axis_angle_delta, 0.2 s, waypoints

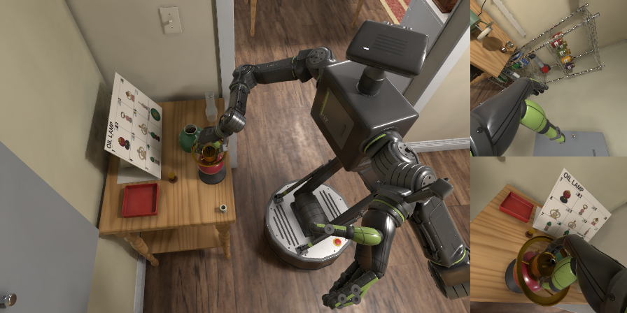R 499 -177 169, 0 0 -100, 87 -49 1, 52, tips 14 13 124, 24 80 125, 6 81 125, -10 43 56, -22 42 51. L 439 444 678, 99 -13 3, -13 -92 38, 96, tips 15 12 123, 21 -106 124, 4 -106 125, -13 -107 122, -28 -104 102. Base. Camera 611 519 1195, -17 -52 -84, -95 33 -2

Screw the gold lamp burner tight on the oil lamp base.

right position: 0.1 0.0 -0.1; rotation: -0.12 0.18 -0.98 3.4; gripper: 3.9; thumb: 0.1 0.0 0.0; index: 0.0 0.1 0.0; middle: 0.0 0.1 0.0; ring: 0.0 0.0 0.0; little: 0.1 -0.1 0.0
left position: 0.0 -0.1 0.0; rotation: 0.74 0.49 -0.47 0.1
base: 0.0 0.0 0.0
